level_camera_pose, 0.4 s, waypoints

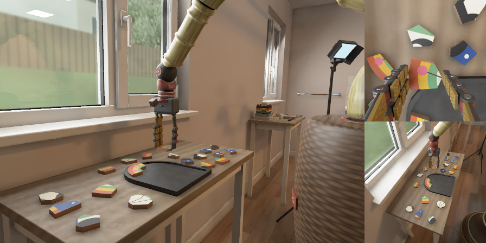R -60 212 952, 0 100 1, 87 0 -50, 57. Camera 289, 0 13 99, 100 -2 0
R485553488500600501587500450057

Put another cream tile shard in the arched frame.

R473557468500600500563500422052
